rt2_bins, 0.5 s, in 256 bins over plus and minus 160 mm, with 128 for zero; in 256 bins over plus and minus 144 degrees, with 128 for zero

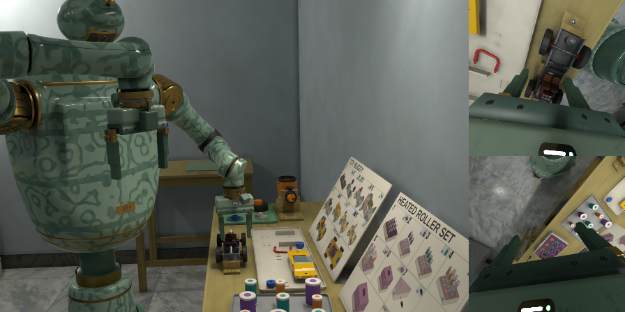R 387 -139 387, 0 0 -100, 0 100 0, 110. L 236 333 77, 1 0 -100, -67 -74 -1, 70. Base. Camera 1130 -748 569, -62 76 -17, 78 63 -4

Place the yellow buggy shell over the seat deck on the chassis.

0 128 128 128 128 128 128 0 179 137 132 127 128 174 92 128 128 128
